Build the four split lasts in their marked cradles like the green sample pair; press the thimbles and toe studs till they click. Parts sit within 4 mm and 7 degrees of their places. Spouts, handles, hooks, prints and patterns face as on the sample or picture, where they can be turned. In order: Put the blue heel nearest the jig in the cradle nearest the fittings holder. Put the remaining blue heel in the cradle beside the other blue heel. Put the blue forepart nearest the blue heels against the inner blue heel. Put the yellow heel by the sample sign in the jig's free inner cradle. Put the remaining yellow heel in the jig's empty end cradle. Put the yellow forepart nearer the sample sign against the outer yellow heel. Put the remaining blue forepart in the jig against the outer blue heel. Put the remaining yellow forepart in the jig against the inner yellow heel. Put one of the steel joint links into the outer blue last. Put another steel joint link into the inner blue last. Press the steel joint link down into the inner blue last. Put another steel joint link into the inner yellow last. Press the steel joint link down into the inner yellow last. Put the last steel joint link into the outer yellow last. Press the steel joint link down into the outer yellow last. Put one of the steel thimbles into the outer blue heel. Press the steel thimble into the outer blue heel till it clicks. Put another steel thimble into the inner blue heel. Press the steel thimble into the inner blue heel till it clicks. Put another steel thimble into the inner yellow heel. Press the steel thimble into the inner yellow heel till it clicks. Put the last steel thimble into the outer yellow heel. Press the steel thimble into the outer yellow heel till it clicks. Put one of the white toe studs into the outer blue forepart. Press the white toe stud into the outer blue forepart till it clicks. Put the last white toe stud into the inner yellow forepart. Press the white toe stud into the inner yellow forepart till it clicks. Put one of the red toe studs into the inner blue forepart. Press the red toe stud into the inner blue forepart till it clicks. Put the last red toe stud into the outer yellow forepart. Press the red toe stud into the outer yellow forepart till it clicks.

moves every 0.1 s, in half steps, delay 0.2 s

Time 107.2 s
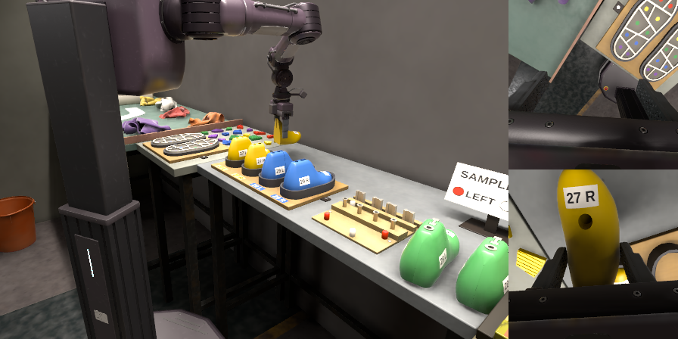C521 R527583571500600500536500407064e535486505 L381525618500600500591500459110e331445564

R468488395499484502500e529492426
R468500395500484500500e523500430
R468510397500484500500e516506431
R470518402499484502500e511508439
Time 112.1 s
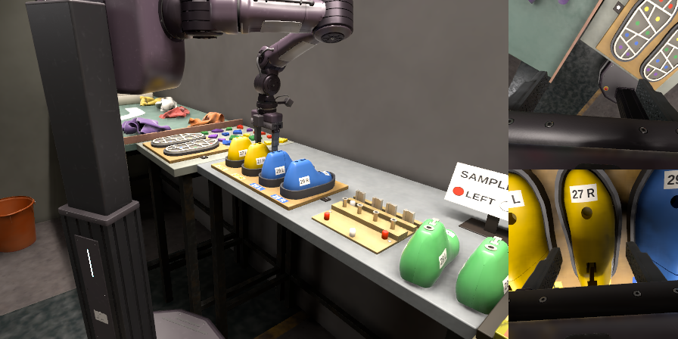C521 R511582526499600501558501419079e547485468 L381525618500600500591500459110e331444564

R499466497
R501484498
hold
hold
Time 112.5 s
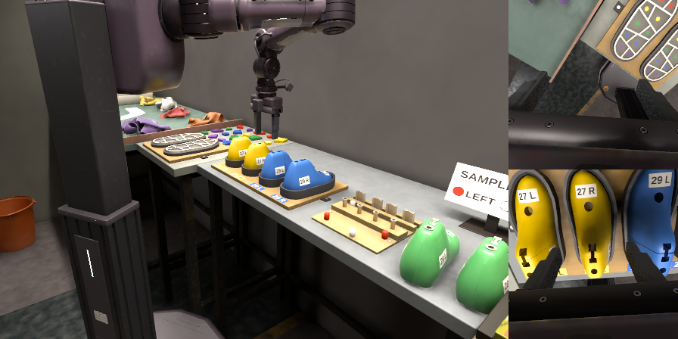C521 R511571526500600501558501419079e547481465 L381525618500600500591500459110e331444564

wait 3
B500501497
B498501487
B494501473
B491502458
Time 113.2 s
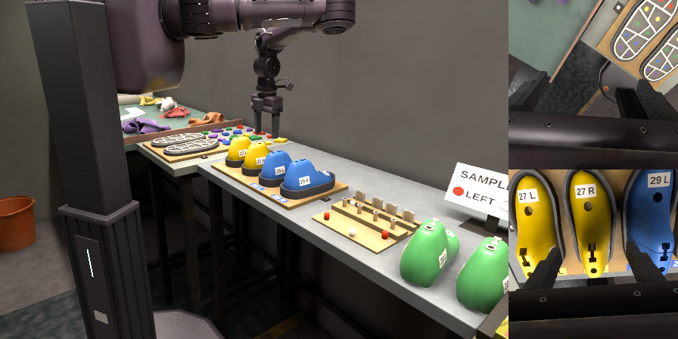C521 R511571525500600501558500419079e547480465 L382525619500600500591500459110e332444564

B489503446
B488504438
B487504432
B486504428
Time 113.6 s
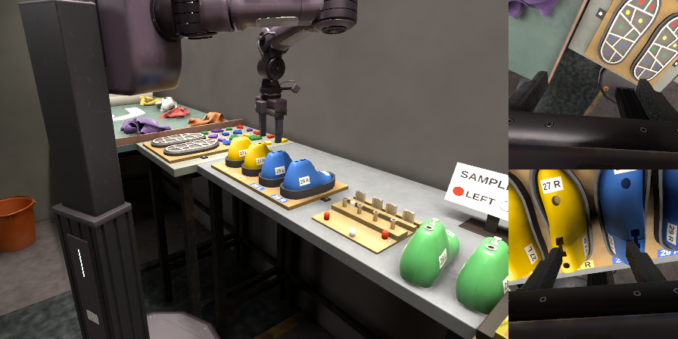C521 R515571511500600500548500412079e543480446 L397525619500600500586500448110e340444570

B486504428
B487504431
B488504437
B489503447
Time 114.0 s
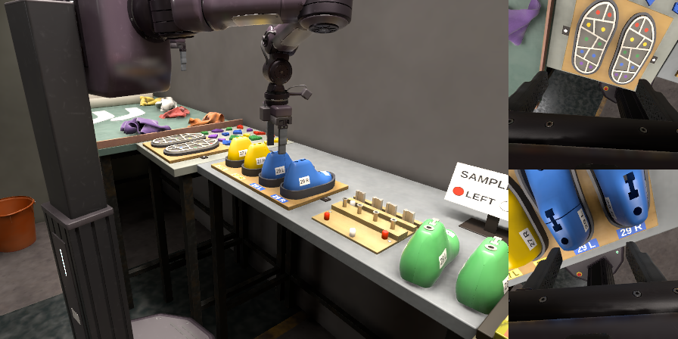C521 R517571484500600501528501404079e530480415 L424525614500600500573500431110e359444579

B491502458
B494501471
B498501485
hold
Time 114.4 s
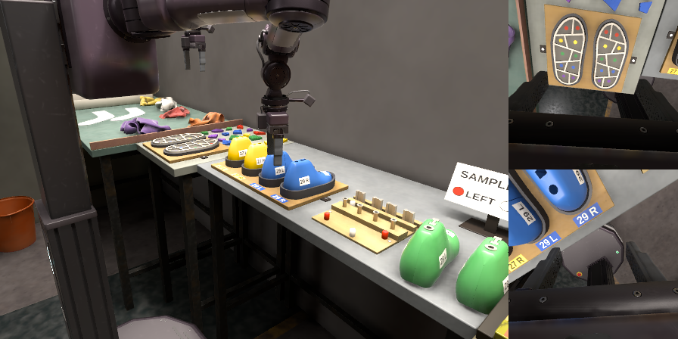C521 R514571462500600501512501401079e515480392 L444525606500600500560500420110e375444583

hold
hold
hold
hold
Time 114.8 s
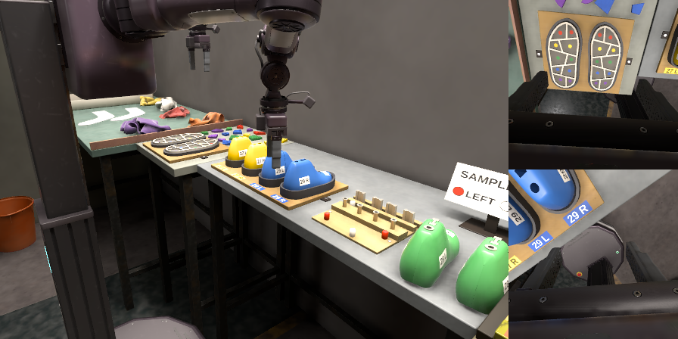C521 R513571460500600501509501400079e513480389 L448525606500600500558500418110e377444584

hold
hold
hold
hold
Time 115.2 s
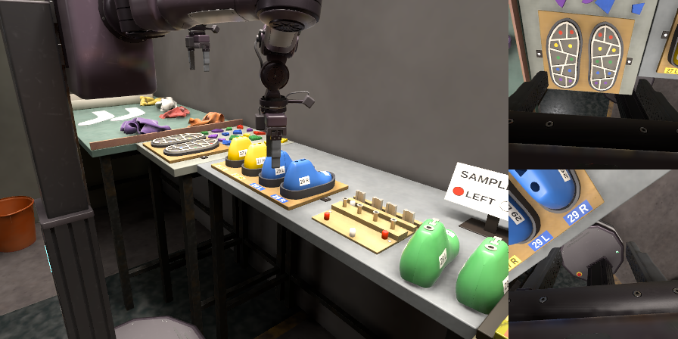C521 R513571460500600501509501400079e513480389 L447525605500600500558500419110e377444584

R501498498
R509498495500504500500
R522498490500510500500
R543500481500518500500
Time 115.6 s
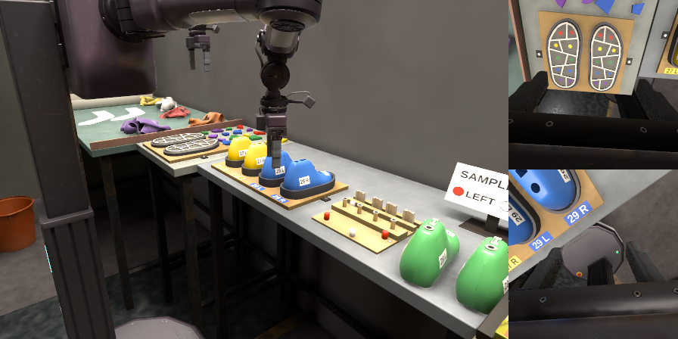C521 R513571460500600500509500400079e513480389 L448525606500600500558500419110e377444584

R565502475500524500460
R582504472500530500460
R589504468500534500460
R591508465500534500500
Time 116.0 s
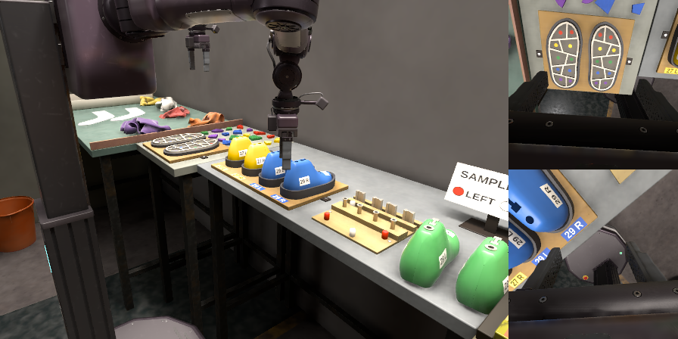C521 R522571456500600500497500400079e511481387 L447525605500600500558500419110e377444584

R591510465501534498460
R590510467501534498462
R589510468500534500500e514498528
R591512469498534499500e524496536
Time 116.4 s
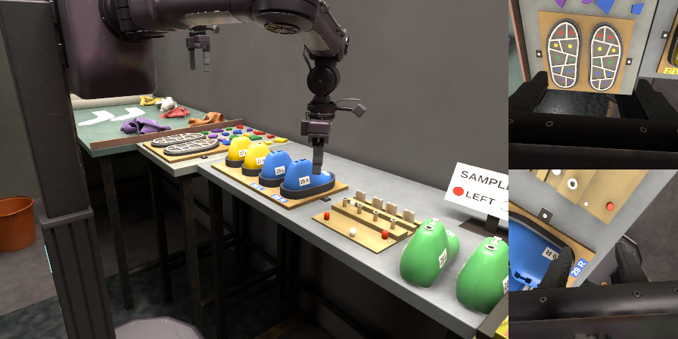C521 R543573449500600500471500404046e511481386 L448525605500600500558500419110e377444584

R591512469499534497500
R590514467499534497500
R588516466500534500500
R588520468500534500500
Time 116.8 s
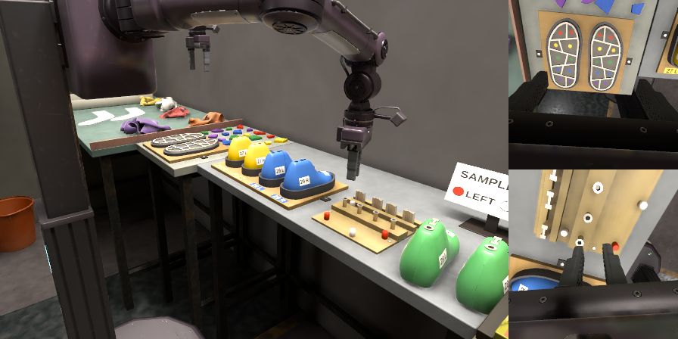C521 R563576442500600500447500415023e515481392 L448525605500600500558500419110e377444584

R585526469499534497500
R573530472499528497500
R558532477498524499500
R539526484498518499500e510540600
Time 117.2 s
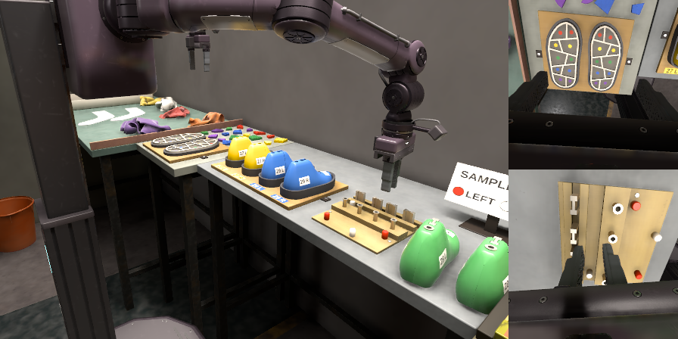C521 R583581435499600500427500431023e520485406 L448525605500600500558500419110e377444584

R523520492e501530574
R509508495501502498500e499520543
R499500497501502498500e498512521
Re498506510
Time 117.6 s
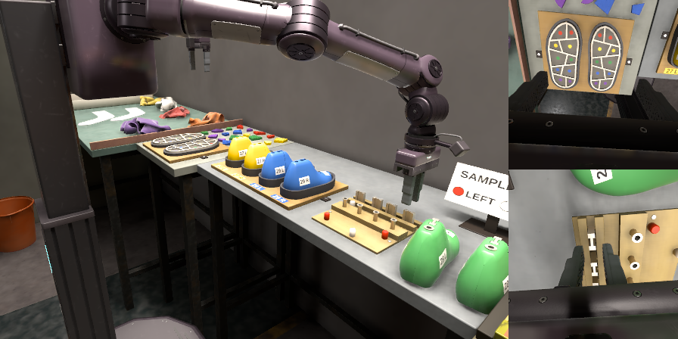C521 R593588432499600500419499441023e522493424 L448525605500600500558500419110e377445584

hold
hold
hold
R492498499
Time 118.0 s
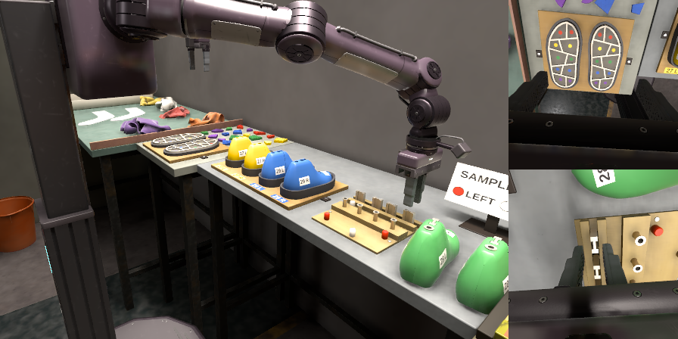C521 R594588432500600500419500442023e522493425 L448525605500600500558500419110e377444584

R487498499
hold
hold
R494496500
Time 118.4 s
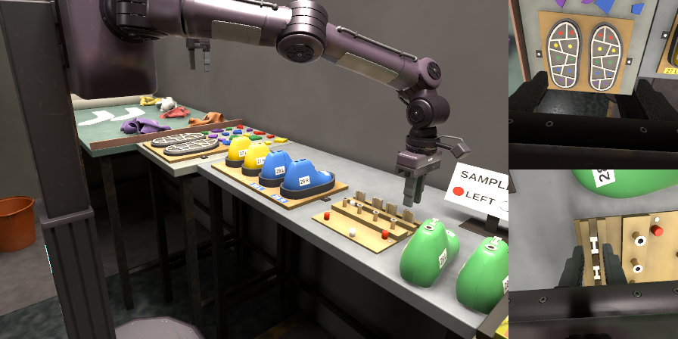C521 R594588432500600500419500442023e522493424 L448525605500600500558500419110e377444584

hold
hold
R494504500
R494512500
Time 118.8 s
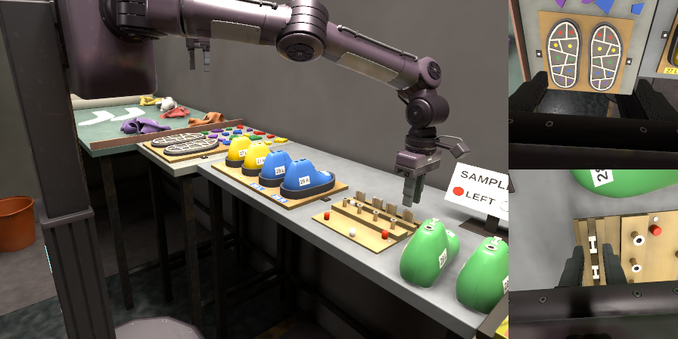C521 R593588432500600500419500442023e522493423 L448525605500600500558500419110e377444584

R494518500501498498500
R494520500
R494518500
R494514500
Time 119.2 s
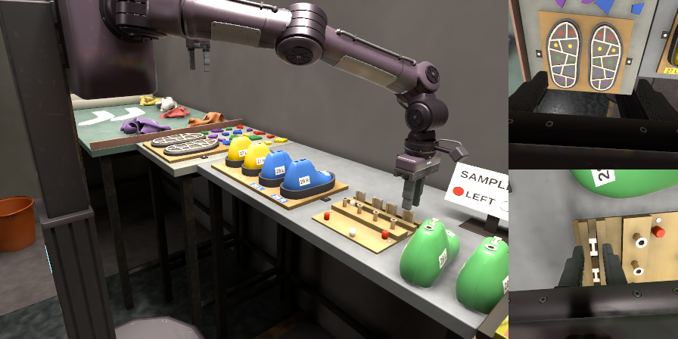C521 R593591432500600500419500441023e522495424 L448525605500600500558500419110e377444584

hold
hold
R492498499
R492498499500500500477
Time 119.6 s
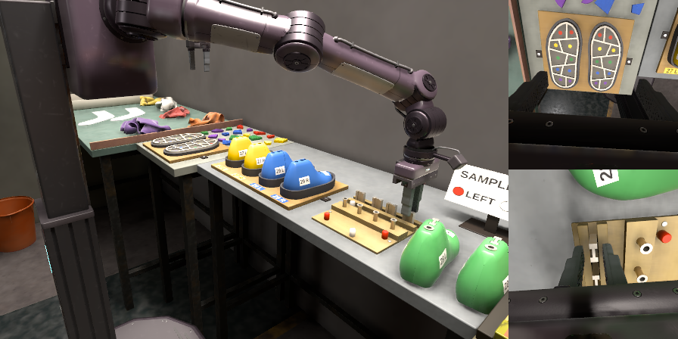C521 R594594432500600500419500441023e522497427 L448525605500600500558500419110e377444584

hold
hold
hold
hold
hold
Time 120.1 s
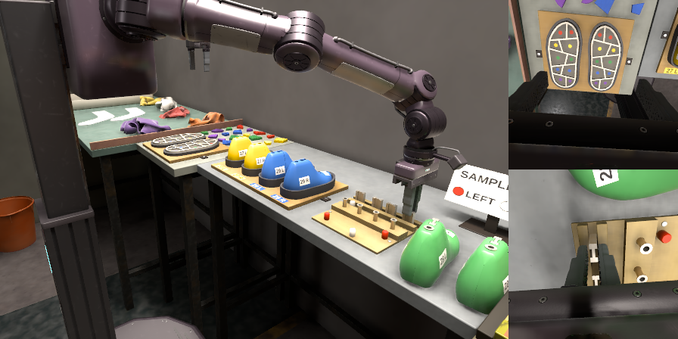C521 R593594432500600500419500441010e522498427 L448525605500600500558500419110e377444584

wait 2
R492486499
R488472502500498500500
R482450507500490500500
R471432518500482500500
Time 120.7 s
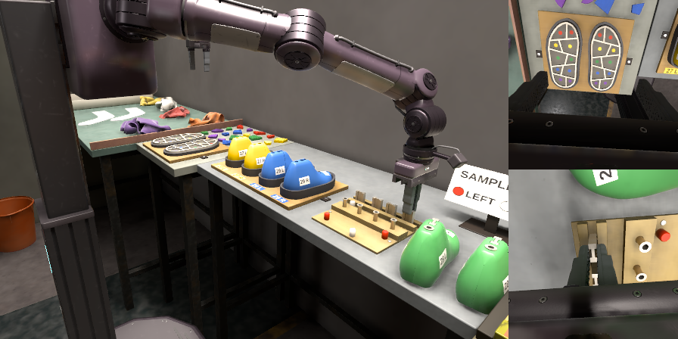C521 R593593432500600500419500441009e522497426 L448525605500600500558500419110e377444584

R461418525500474500500
R452416532500468500500
R445422542500460500500
R440430549499454502500
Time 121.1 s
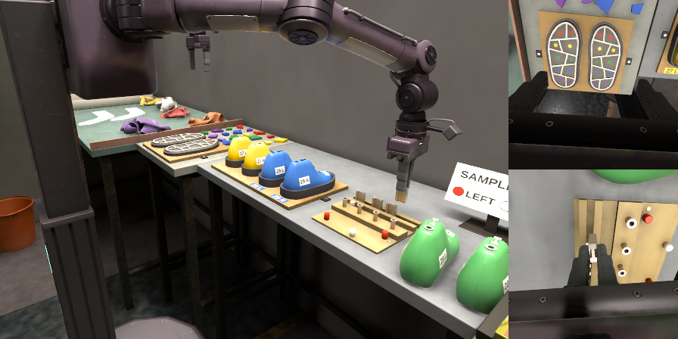C521 R588578436501600500430501429009e522485412 L448525605500600500558500418110e377444584

R435442555499448502500e493462486
R429454559499444502500e494470489
R425466559500442500500e496478494
R422474560502440501500e498468506
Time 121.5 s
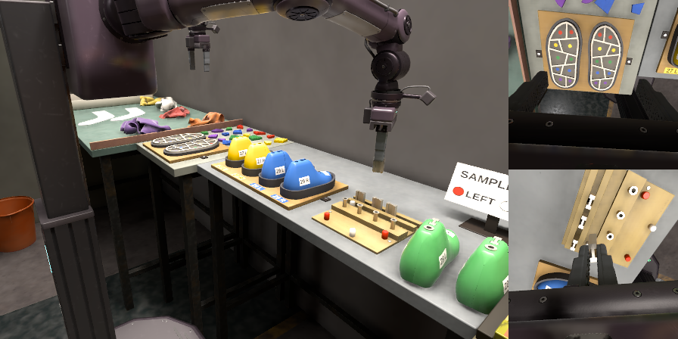C521 R575564447501600500460500408009e519476403 L448525605500600500558500419110e377444584

R421484562501440503500
R421494564499438502500
R421508564500438500500
R424518561500440500500
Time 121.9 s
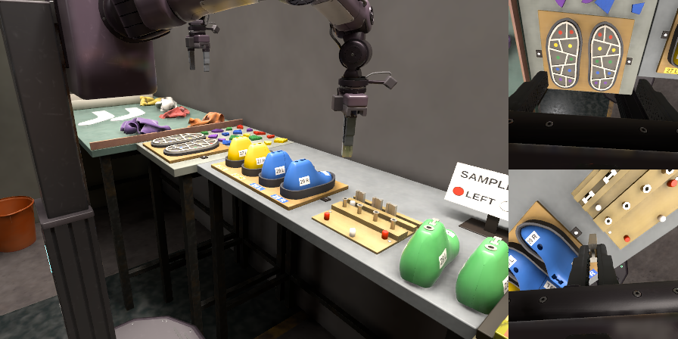C521 R558559461500600500504500400009e518470402 L448525605500600500558500419110e377444584

R431520555500444500500e510496537
R438518550502452501500e510494539
R455512535502466501500
R473508519500478500500
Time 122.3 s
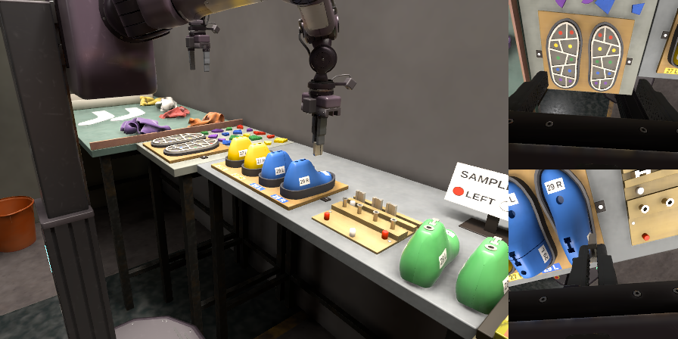C521 R543563474501600500547500412009e519469407 L448525606500600500558500418110e377444584

R486504507
R496500500
R499498497502500501500
hold
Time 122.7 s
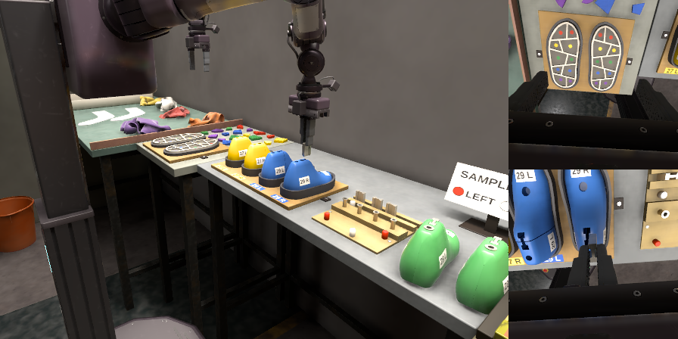C521 R537565479500600500559500419009e520469411 L448525606500600500558500419110e377444584

hold
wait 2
R501498498
R505498498
hold
